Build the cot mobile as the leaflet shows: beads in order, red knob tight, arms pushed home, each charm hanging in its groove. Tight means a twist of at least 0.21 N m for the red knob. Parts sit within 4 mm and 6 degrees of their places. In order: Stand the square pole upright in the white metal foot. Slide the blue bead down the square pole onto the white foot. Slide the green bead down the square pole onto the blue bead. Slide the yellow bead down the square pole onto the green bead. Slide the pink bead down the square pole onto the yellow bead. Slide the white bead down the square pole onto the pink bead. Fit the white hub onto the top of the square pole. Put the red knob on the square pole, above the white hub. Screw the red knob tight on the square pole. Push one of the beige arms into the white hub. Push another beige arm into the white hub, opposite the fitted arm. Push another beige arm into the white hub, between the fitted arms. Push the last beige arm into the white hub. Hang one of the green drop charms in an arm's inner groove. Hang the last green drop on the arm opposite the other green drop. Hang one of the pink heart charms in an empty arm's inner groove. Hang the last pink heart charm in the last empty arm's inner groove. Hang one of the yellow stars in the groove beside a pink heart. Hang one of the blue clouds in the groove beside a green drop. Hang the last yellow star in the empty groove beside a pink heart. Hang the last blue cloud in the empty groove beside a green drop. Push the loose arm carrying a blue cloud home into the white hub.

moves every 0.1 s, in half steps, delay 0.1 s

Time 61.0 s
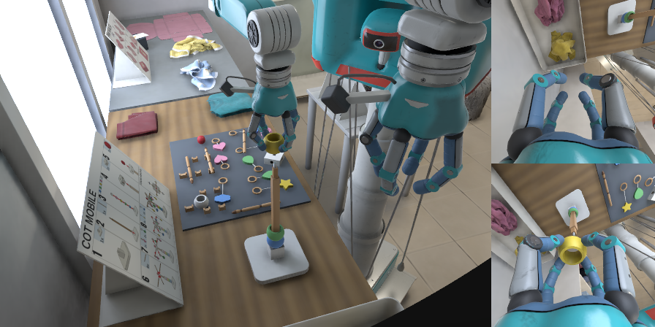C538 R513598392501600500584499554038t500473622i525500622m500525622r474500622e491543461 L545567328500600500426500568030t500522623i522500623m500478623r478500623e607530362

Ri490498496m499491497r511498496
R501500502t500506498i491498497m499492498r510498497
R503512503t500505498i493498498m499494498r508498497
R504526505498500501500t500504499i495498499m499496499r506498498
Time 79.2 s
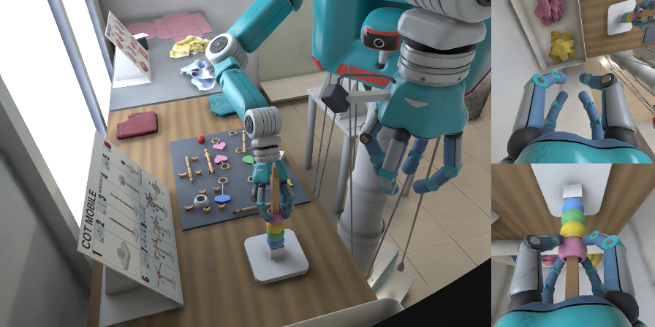C538 R513650393510585448581462455041t500473623i527500622m500526622r473500623e484592488 L545567328500600500426500568030t500522623i522500623m500478623r478500623e607530361

Ri498501500m500496499r504501499
Rt500501500i499500500m500499500r501500500
Rt500499500i501500500m500501500r499500500
Rt500498500i502500500m500502500r498500500
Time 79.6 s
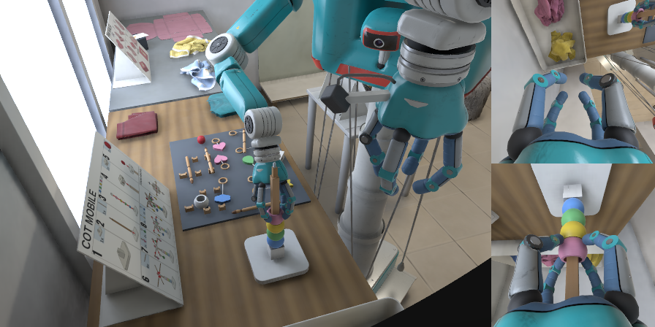C538 R513650393510585448581462455041t500472623i527500622m500527623r473500623e484592488 L545567328500600500426500568030t500522623i522500623m500478623r478500623e607530361

Rt500496500i504500500m500503500r497500500
Rt500496500i504500500m500504500r496500500
Rm500503500r496500500
Rt500498500
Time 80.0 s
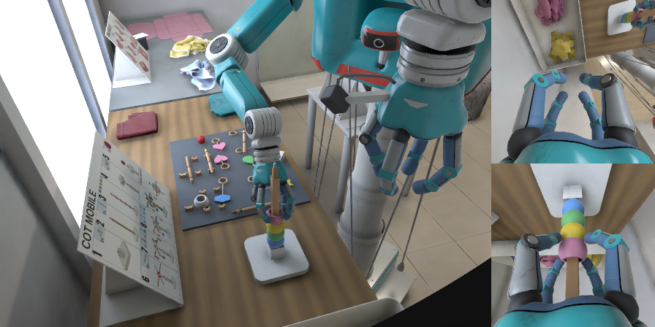C538 R513651393510585448581462455049t500468623i531500623m500530623r469500623e484592488 L545567328500600500426500568030t500522623i522500623m500478623r478500623e607530362

Ri502500500m500502500
hold
R501494502i501500501
R498484513
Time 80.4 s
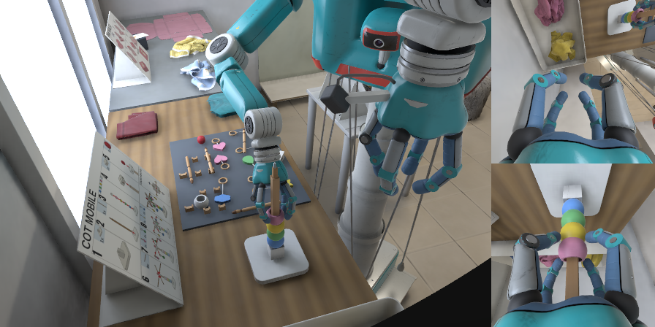C538 R513651393510585448581462455052t500467623i533500623m500532623r467500623e484592488 L545567328500600500426500568030t500522623i522500623m500478623r478500623e607530361

R496468527
R493452542
R487442553
R473450556505498502500
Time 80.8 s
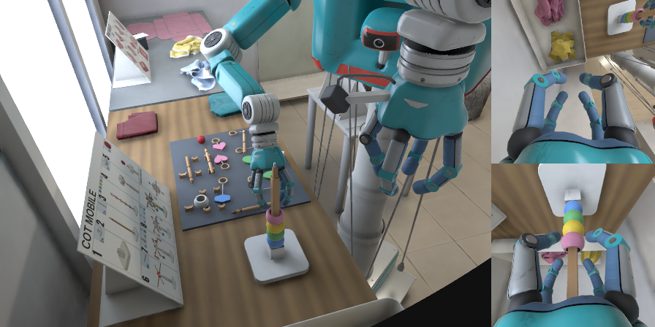C538 R511643399510585448581462455052t500467623i533500623m500533623r467500623e480590493 L545567328500600500426500568030t500522623i522500623m500478623r478500623e607530361

R457466555511498502500e464462538
R440492552516496505500e469462534
R425518553522494507500e477470531
R418538556523494507500e484480527
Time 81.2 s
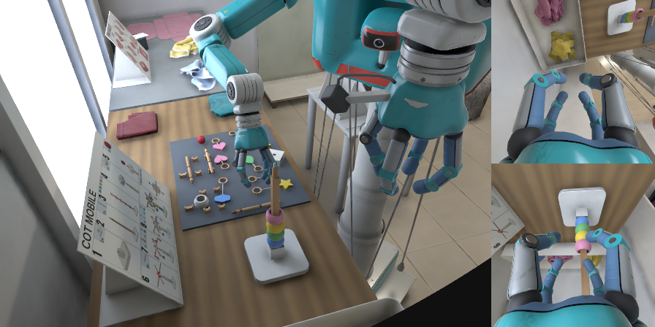C538 R500639412508590457583470453052t500467623i533500623m500533623r467500623e473583502 L545567328500600500426500568030t500522623i522500623m500478623r478500623e607530362

R416550558525494506500
R416558558526494508500
R418560558526492508500
R420562557525494506500
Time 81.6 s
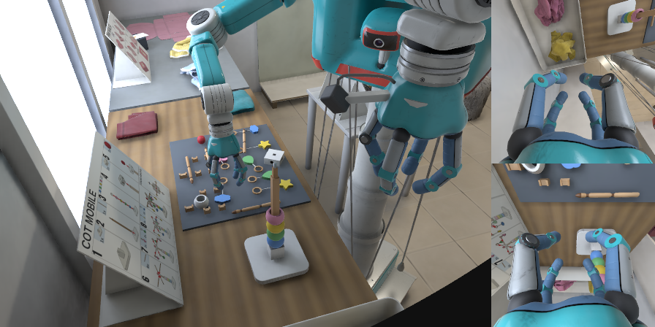C538 R481651425505597475587483453052t500467623i533500623m500533623r467500623e470580507 L545567328500600500426500568030t500522623i522500623m500478623r478500623e607530361

R424562556525494506500
R431558551523494507500
R442550541519494506500
R460538531514496504500
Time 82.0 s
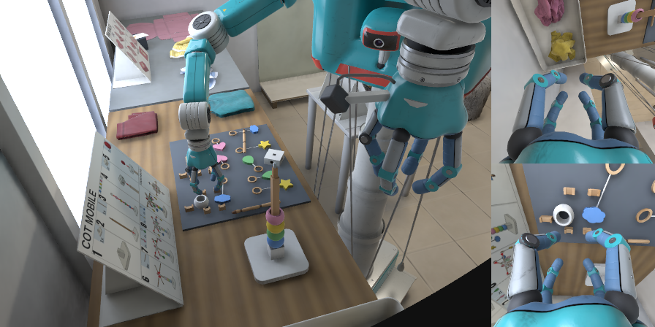C538 R465665436502600493589495455052t500467623i533500623m500533623r467500623e471582507 L545567328500600500426500568030t500522623i522500623m500478623r478500623e607530361

R471524520510498503500
R487512511
hold
R503496501501500502500
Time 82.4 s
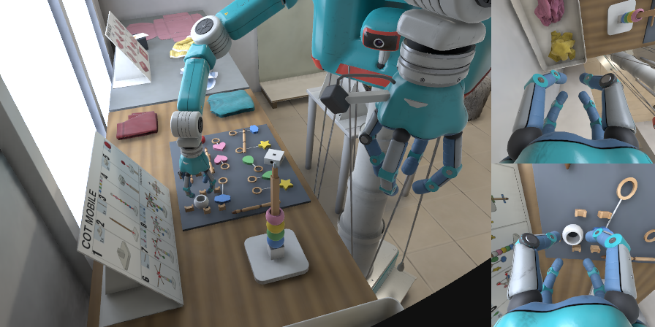C538 R459671440501600499590499457052t500467623i533500623m500533623r467500623e473584504 L545567328500600500426500568030t500522623i522500623m500478623r478500623e607530361

hold
hold
R500516500
R500534500
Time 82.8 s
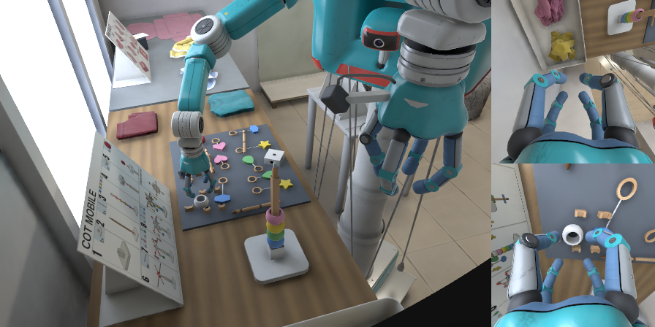C538 R459671440500600499590500457052t500467623i533500623m500533623r467500623e473584504 L545567328500600500426500568030t500522623i522500623m500478623r478500623e607530361

R501544502499500498500
R500546500
R502540499
R503530501
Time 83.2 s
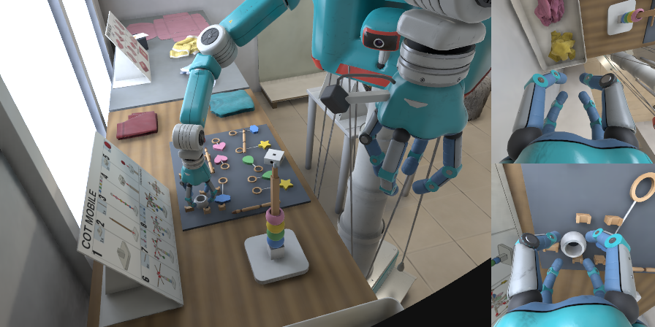C538 R459681440501600499590499457052t500467623i533500623m500533623r467500623e477589501 L545567328500600500426500568030t500522623i522500623m500478623r478500623e607530361

R501514502
hold
hold
Rt500504500i495500500m500497501r504500500
Rt500511500i489500500m500489501r511500500
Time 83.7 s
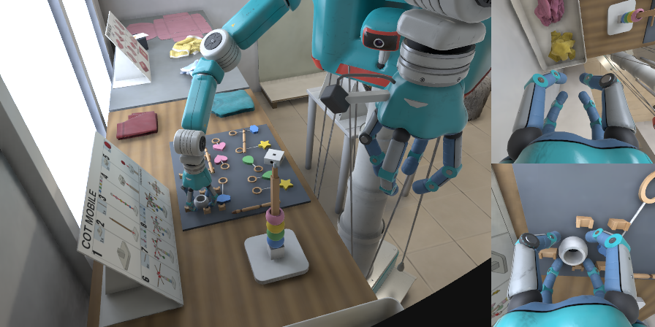C538 R459684440501600499590499457052t500467623i533500623m500533623r467500623e479592499 L545567328500600500426500568030t500522623i522500623m500478623r478500623e607530361

Rt500504499i494500498m500495499r506500498
Rt500502500i497500500m500497500r503500500
Rt500501500i498500500m500498500r501500500
Rt500505499i493500498m500492498r507500499
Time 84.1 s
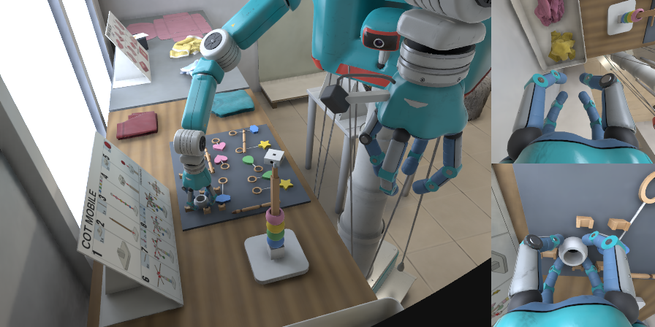C538 R459684440501600499590499457041t500473623i527500623m500527623r473500623e479592499 L545567328500600500426500568030t500522623i522500623m500478623r478500623e607530361

Rt500509497i487500496m500487496r512500496
Rt500510496i485500494m500485494r514500494
Ri486500495r513500495
Rt500509497i487500495
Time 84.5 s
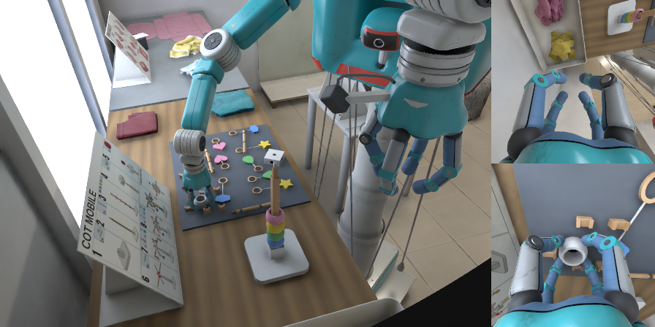C538 R459684440501600499590499457036t500475622i525500623m500525623r475500623e479592499 L545567328500600500426500568030t500522623i522500623m500478623r478500623e607530361

hold
hold
R503478501
R503456501
R507432496
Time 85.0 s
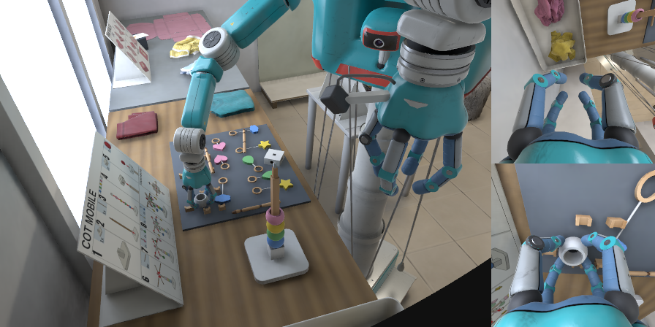C538 R460681440501600499590499457036t500475623i525500623m500525623r475500623e478591499 L545567328500600500426500568030t500522623i522500623m500478623r478500623e607530361

R515416488
R530402475500502500500
R543398464500504500500
R549398458500504500500
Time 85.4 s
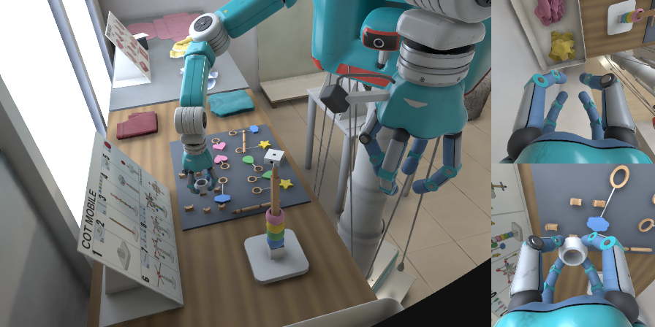C538 R464663435500600499590499456036t500475623i525500623m500525623r475500623e472582503 L545567328500600500426500568030t500522623i522500623m500478623r478500623e607530361

R549398458502504499500
R549396458502504499500
R550398460
R550398460499504498500
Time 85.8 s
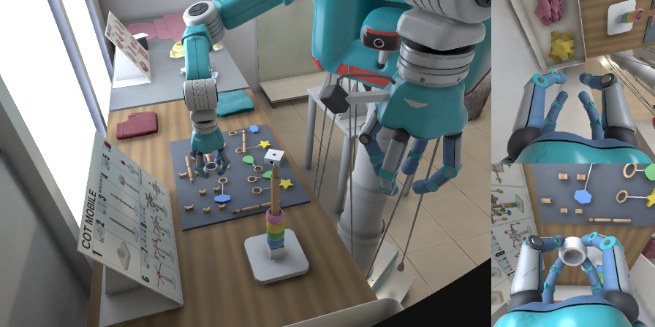C538 R474641426500600499588500453036t500475623i525500623m500525623r475500623e470573498 L545567328500600500426500568030t500522623i522500623m500478623r478500623e607530361

R551396457
R549398458500504500500
R549398458
R554402454500504500500
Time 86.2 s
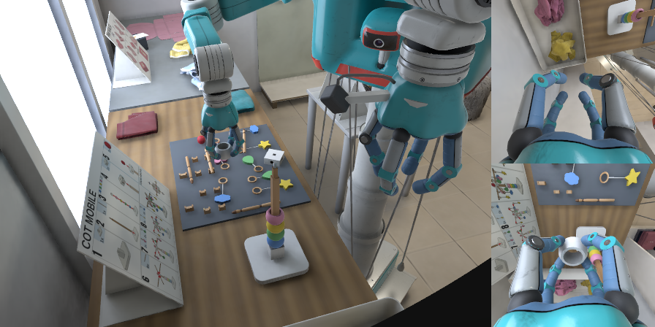C538 R485618417500600499587499451036t500475623i525500623m500525623r475500623e471563490 L545567328500600500426500568030t500522623i522500623m500478623r478500623e607530361

R559410450
R568426441500504500500
R577444434500504500500
R575468436500504500500
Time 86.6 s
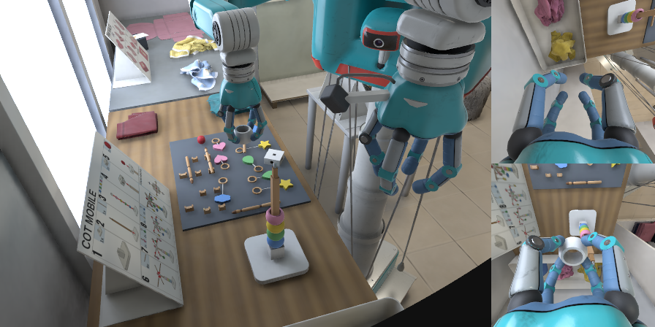C538 R499601404500600499586499448036t500475623i525500623m500525623r475500623e477554477 L545567328500600500426500568030t500522623i522500623m500478623r478500623e607530361

R567484443
R549494458
R533496472500502500500
R517496488
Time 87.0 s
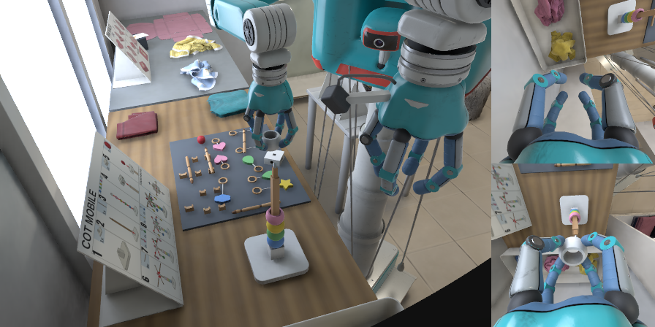C538 R512598393500600500585500447036t500475623i525500623m500525623r475500623e489550463 L545567328500600500426500568030t500522623i522500623m500478623r478500623e607530361

R506498498
hold
hold
R501512504498500501500t500508497i488499496m500488496r511499496
R501528504t500507498i490499497m500490497r509499497
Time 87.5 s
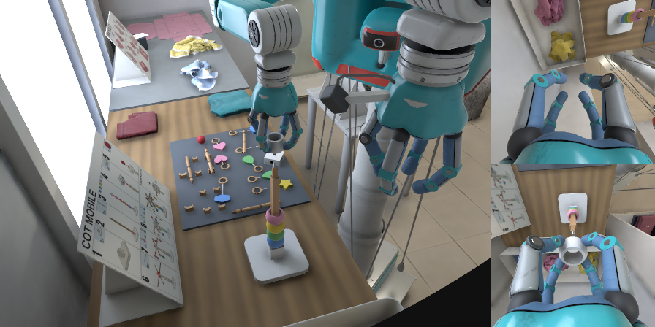C538 R513598392500600500584500447036t500475623i525500623m500525623r475500623e491550461 L545567328500600500426500568030t500522623i522500623m500478623r478500623e607530361

R499538504t500506498i492499497m500492497r508499497
R501540504t500505498i493499497r507499498
R501538504i493499498m500493498r506499499
R503534501t500504498i494499498m500494498
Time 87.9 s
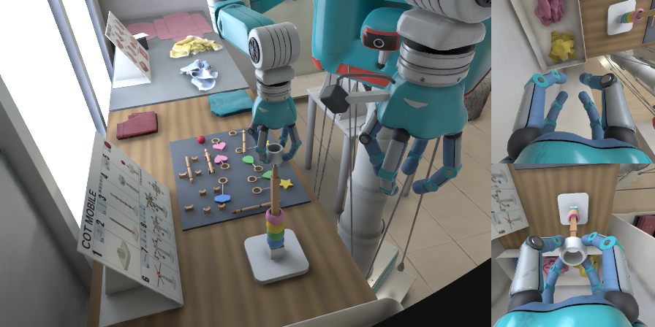C538 R512606392500600500584500446037t500475623i525500623m500525623r475500623e491555462 L545567328500600500426500568030t500522623i522500623m500478623r478500623e607530361

R503530501t500504499i494499498r506499498
R501530502i494499498r506499498
R501530502i495499498m500495498r505499498
R503532501t500504499r505499498
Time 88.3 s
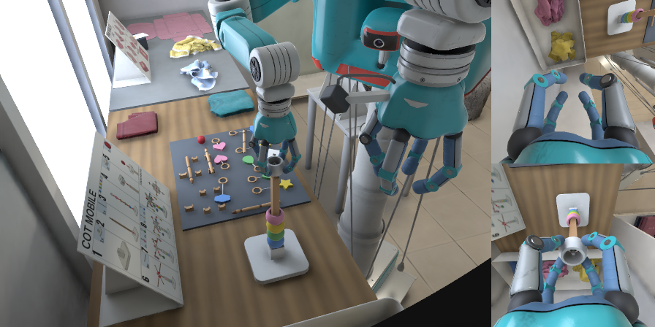C538 R513614392500600499584500446037t500475623i525500623m500525623r474500623e491559462 L545567328500600500426500568030t500522623i522500623m500478623r478500623e607530361

R503532501i495499499
R501530502
R501526502i495499499r505499499
R501522502498500501500r505499499
